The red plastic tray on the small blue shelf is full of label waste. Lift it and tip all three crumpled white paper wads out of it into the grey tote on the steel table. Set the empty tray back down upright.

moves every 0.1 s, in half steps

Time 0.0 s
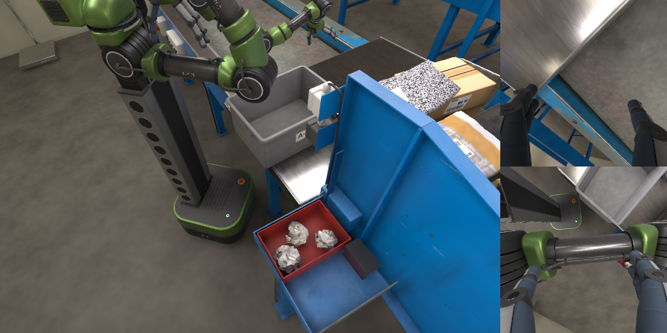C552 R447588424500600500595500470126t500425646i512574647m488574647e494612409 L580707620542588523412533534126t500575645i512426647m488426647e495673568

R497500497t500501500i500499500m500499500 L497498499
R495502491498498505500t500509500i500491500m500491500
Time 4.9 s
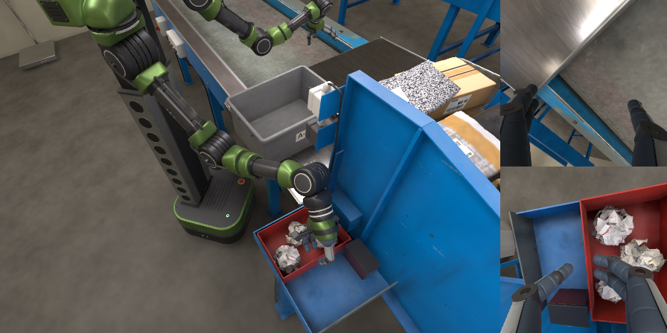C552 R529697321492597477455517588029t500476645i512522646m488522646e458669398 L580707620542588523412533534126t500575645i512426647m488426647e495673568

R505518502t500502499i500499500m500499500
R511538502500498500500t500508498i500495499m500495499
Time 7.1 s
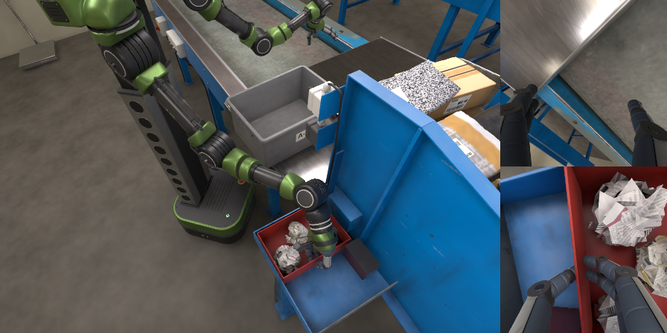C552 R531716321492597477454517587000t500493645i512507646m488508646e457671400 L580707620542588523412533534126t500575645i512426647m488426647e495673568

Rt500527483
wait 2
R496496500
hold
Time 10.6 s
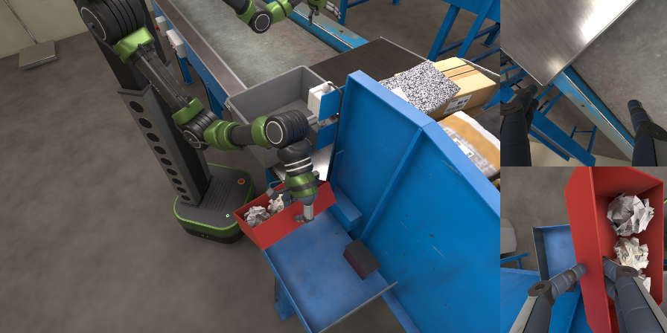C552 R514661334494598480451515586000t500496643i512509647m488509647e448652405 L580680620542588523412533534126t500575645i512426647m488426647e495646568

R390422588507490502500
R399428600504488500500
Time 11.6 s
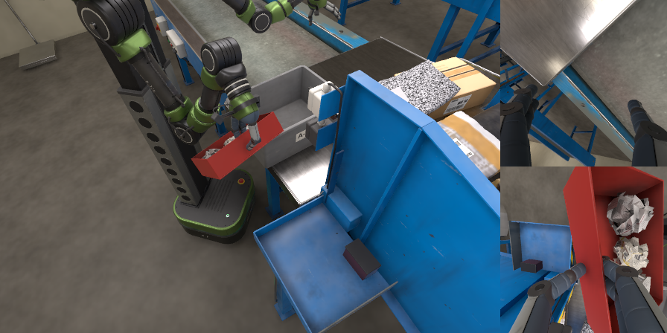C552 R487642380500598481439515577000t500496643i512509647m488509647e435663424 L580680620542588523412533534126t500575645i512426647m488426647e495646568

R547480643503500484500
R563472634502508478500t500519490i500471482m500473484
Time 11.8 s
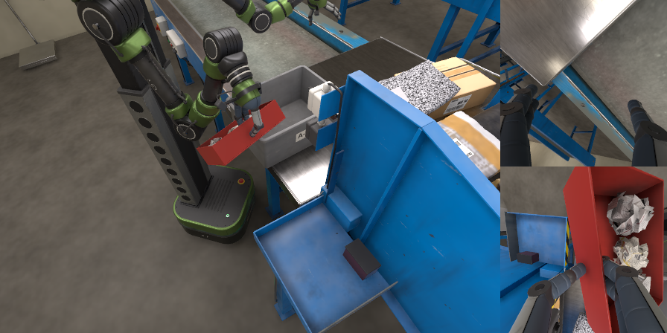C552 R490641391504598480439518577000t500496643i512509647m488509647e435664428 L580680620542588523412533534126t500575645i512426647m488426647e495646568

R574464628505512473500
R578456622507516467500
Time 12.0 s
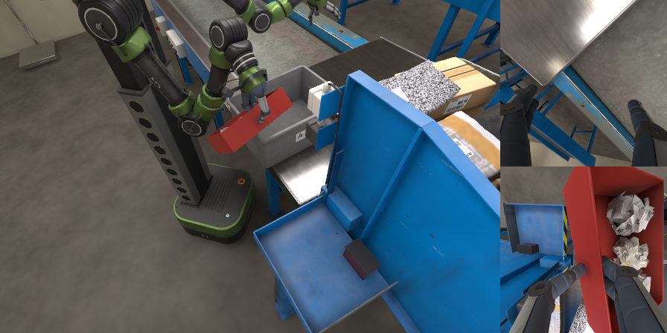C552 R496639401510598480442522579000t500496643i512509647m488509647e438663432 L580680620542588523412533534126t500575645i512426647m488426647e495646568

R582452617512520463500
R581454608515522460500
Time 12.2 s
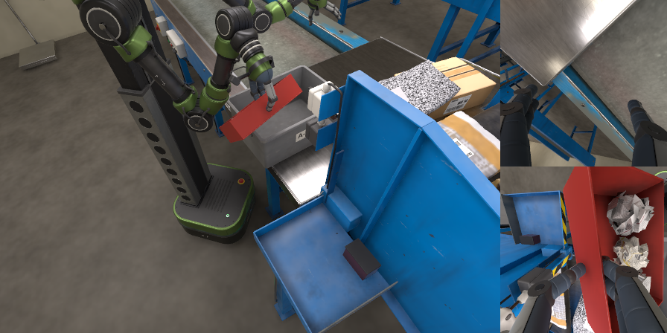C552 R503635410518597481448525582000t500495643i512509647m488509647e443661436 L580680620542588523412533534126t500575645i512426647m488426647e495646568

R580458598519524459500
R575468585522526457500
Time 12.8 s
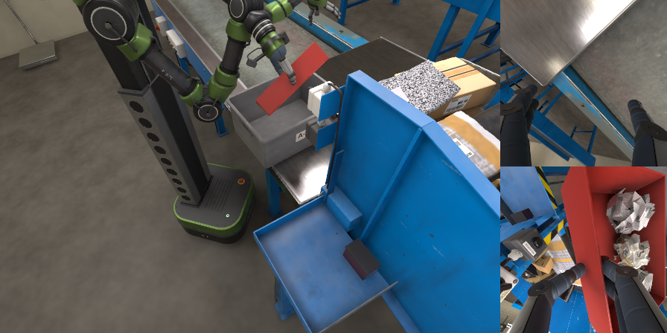C552 R522630429547588489474525593000t500495643i512508647m488509647e447659444 L580680620542588523412533534126t500575645i512426647m488426647e495646568

R537516542523520453500t500518491m500472483
R530518536520518452500
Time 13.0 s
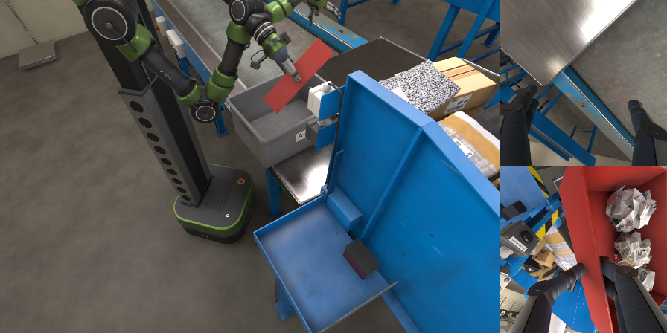C552 R525631432556582491482523596000t500495643i512508647m488509647e443661445 L580680620542588523412533534126t500575645i512426647m488426647e495646568

R524518529518516451500
R518516525515514449500
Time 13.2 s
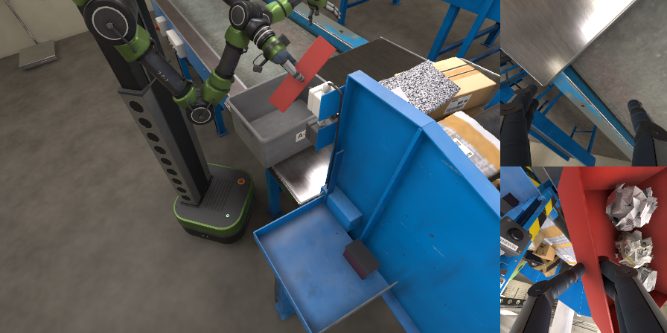C552 R528633435566575491490520597000t500495644i512507646m488509647e438663445 L580680620542588523412533534126t500575645i512426647m488426647e495646568

R514514520513514448500
R507512514512514446500
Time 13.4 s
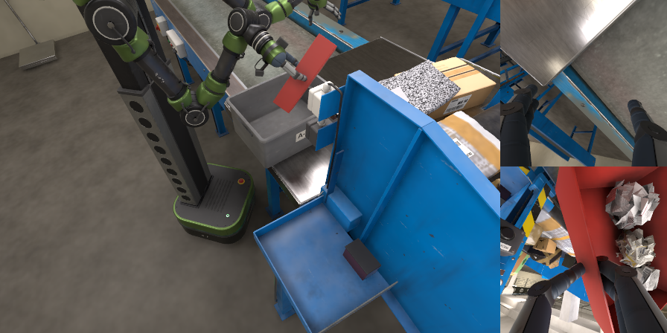C552 R530634437575565491496518598000t500495644i512507646m488509647e432665445 L580680620542588523412533534126t500575645i512426647m488426647e495646568

R504512511510514447500
R499512509507512446500
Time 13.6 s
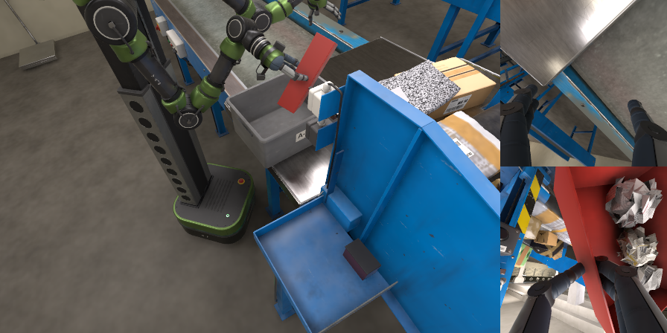C552 R531635438583555489502516599000t500495644i512507646m488510647e425667444 L580680620542588523412533534126t500575645i512426647m488426647e495646568

R496512506505512445500i500475484m500471482
R489512506501512446500
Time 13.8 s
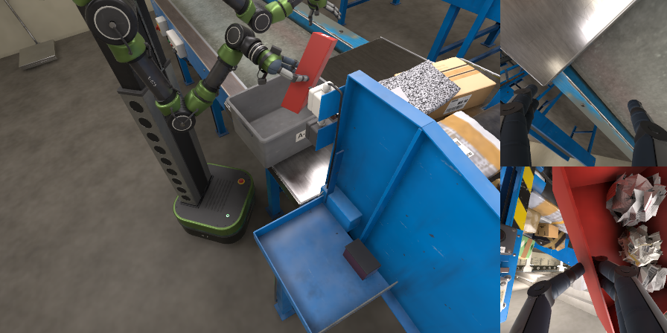C552 R531635438589543486508515599000t500494644i512506646m488510647e418668442 L580680620542588523412533534126t500575645i512426647m488426647e495646568

R484514508497512448500
R474512512493514447500
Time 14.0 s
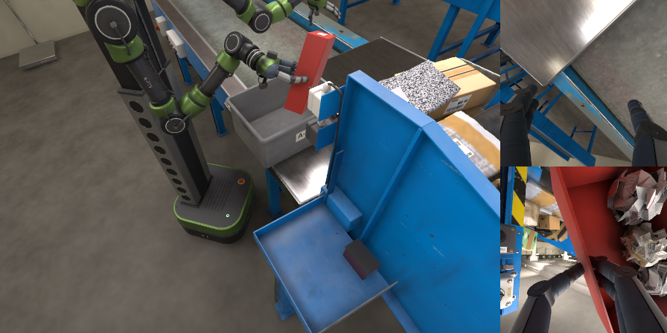C552 R531636439594530483513514598000t500494644i512506646m488510647e412669441 L580680620542588523412533534126t500575645i512426647m488426647e495646568

R470512516489516449500
R460504519485516450500
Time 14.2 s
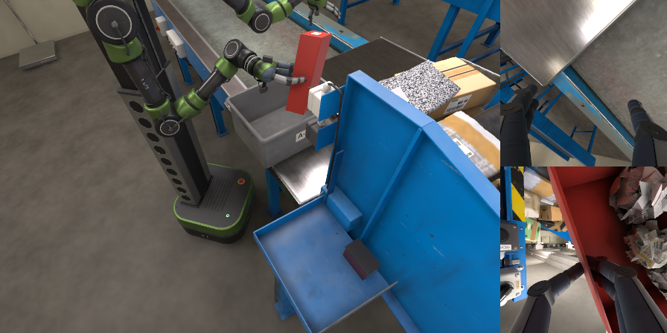C552 R529637440596516478519515597000t500494644i512505645m488510647e407669439 L580680620542588523412533534126t500575645i512426647m488426647e495646568

R455498523482518451500
R450488527480518452500t500521490i500477486m500470481
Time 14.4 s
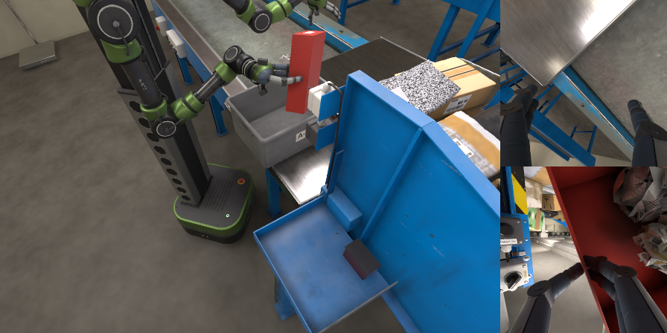C552 R526637441596503473526517595000t500494645i512505645m488509647e404669438 L580680620542588523412533534126t500575645i512426647m488426647e495646568

R447480530478520453500
R442470534479520455500
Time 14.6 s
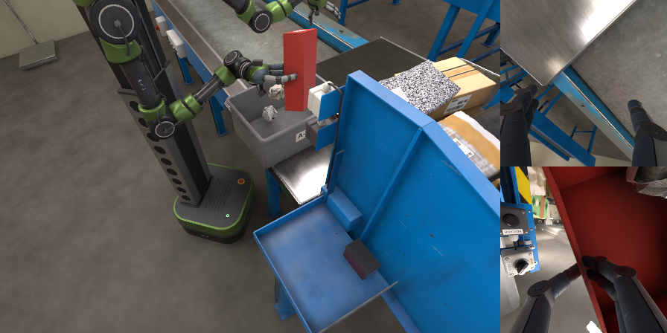C552 R522636444594490468533519592000t500493645i512505645m488509647e403669437 L580680620542588523412533534126t500575645i512426647m488426647e495646568

R439464536479522455500
R437458538481522456500t500523488i500479487m500472482
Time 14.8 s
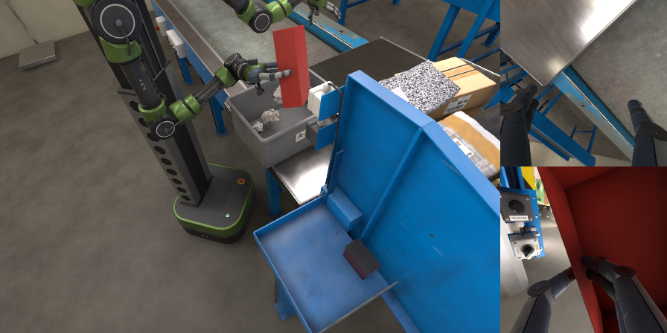C552 R518633446591477464540521589000t500492646i512504645m488508647e403669437 L580680620542588523412533534126t500575645i512426647m488426647e495646568

R439456538481524456500
R444456534485522461500
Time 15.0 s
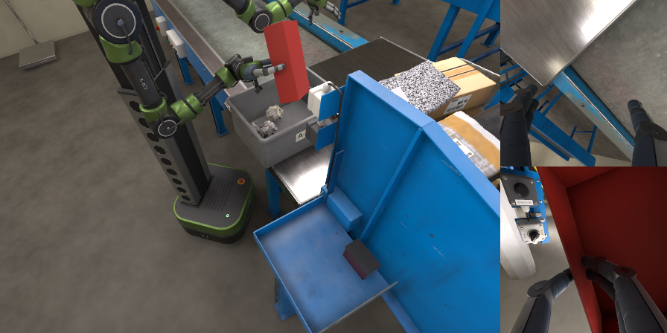C552 R513630449585465460548521585000t500492646i512504645m488508646e405669438 L580680620542588523412533534126t500575645i512426647m488426647e495646568

R453460528487518466500
R467470519492512478500
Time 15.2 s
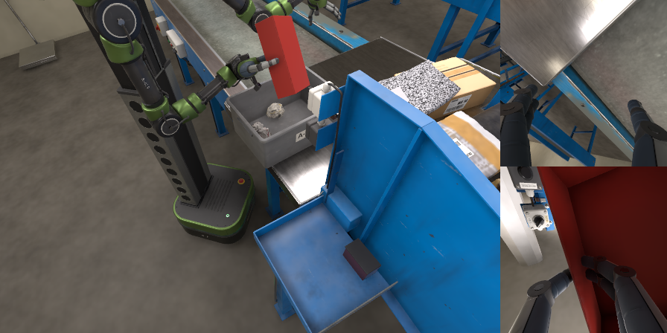C552 R509626452579455458555519581000t500492646i512504645m488508646e406669439 L580680620542588523412533534126t500575645i512426647m488426647e495646568

R480482510t500524487i500480488
hold
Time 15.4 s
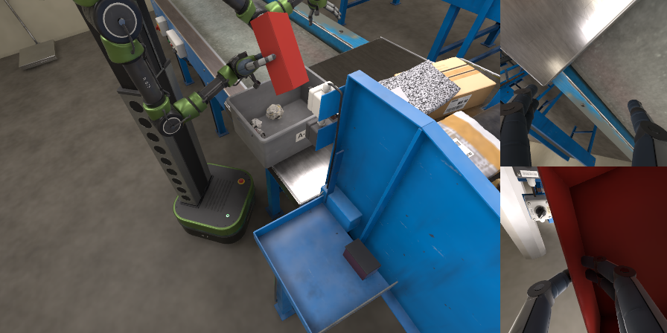C552 R508624453576451457557518580000t500492646i512504645m488508646e407669440 L580680620542588523412533534126t500575645i512426647m488426647e495646568

hold
R497498497501500497500
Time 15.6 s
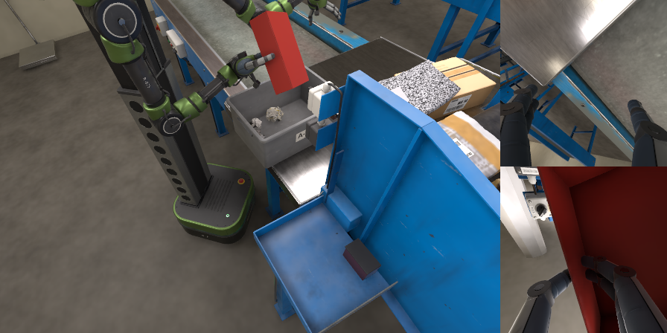C552 R507624454575450457558518580000t500492646i512504645m488508646e407669440 L580680620542588523412533534126t500575645i512426647m488426647e495646568

hold
hold
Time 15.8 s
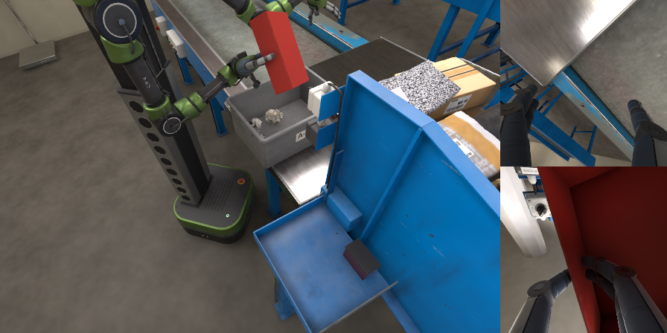C552 R507624453575450457558518580000t500492646i512504645m488508646e407669440 L580680620542588523412533534126t500575645i512426647m488426647e495646568

hold
hold
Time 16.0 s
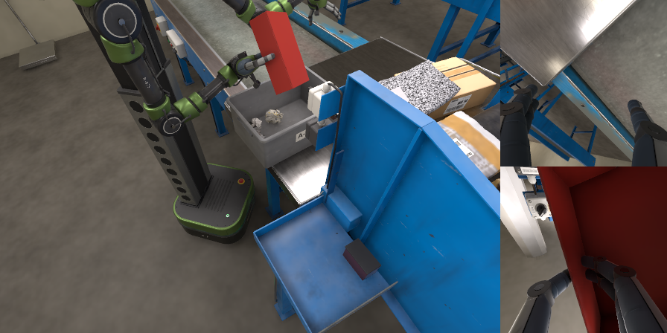C552 R507624453575450457558518580000t500492646i512504645m488508646e407669440 L580680620542588523412533534126t500575645i512426647m488426647e495646568

hold
Rt500525486i500481489m500473483
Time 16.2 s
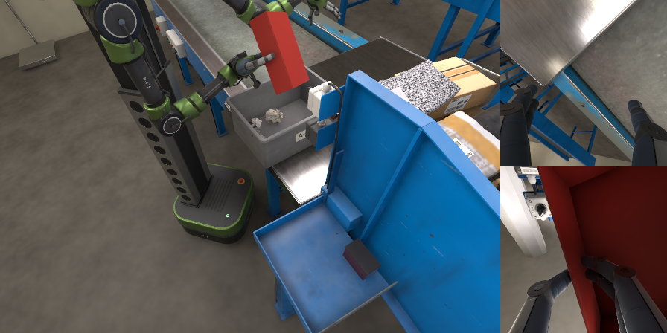C552 R507624453575450457558518580000t500492646i512504645m488508646e407669440 L580680620542588523412533534126t500575645i512426647m488426647e495646568

R496498495
hold
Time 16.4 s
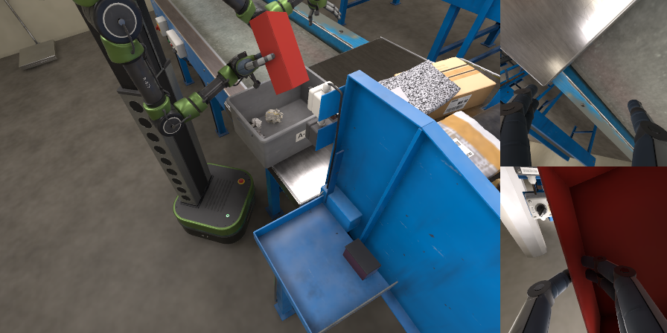C552 R507624453575450457558518580000t500492646i512504645m488508646e407669440 L580680620542588523412533534126t500575645i512426647m488426647e495646568

hold
hold
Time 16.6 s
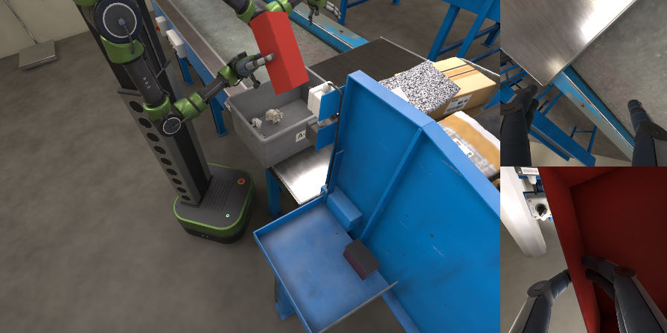C552 R507624453575450457558518580000t500492646i512504645m488508646e407669440 L580680620542588523412533534126t500575645i512426647m488426647e495646568

hold
R495496491504504509500
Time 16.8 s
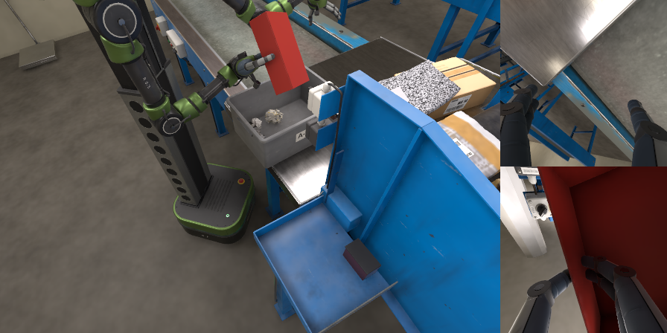C552 R507624453575450457558518580000t500492646i512504645m488508646e407669440 L580680620542588523412533534126t500575645i512426647m488426647e495646568

R491492482506508521500
R488490473510512533500
